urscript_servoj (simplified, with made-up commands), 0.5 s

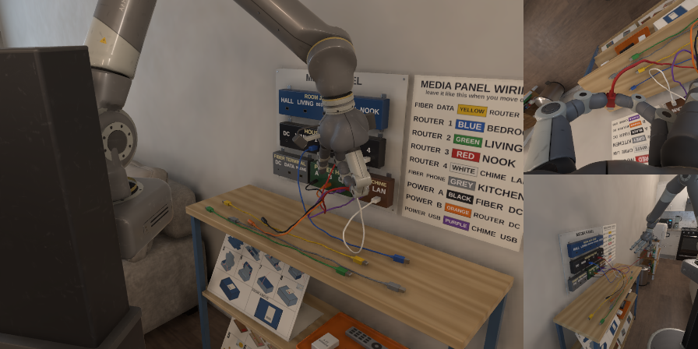R joints 18 21 -57 121 -137 -45 76, 249 -459 270, 9 -19 -98, 93 36 1, 10, tips 0 -17 157, 30 126 156, 0 16 160, -30 126 156. Torso joints 808. Base. Camera -561 -465 582, 92 23 -33, 23 -97 -3
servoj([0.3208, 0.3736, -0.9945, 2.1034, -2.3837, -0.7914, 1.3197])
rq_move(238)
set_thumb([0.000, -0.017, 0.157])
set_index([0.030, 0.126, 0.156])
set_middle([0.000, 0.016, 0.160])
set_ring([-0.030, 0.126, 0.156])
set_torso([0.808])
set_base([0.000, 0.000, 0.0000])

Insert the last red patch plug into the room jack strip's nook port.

servoj([-0.0124, 0.1259, -1.0826, 2.0682, -2.6838, -0.9526, 1.4929])
rq_move(255)
set_thumb([0.000, -0.009, 0.153])
set_middle([0.000, -0.001, 0.150])
set_ring([-0.030, 0.126, 0.155])
set_base([0.000, 0.000, 0.0001])
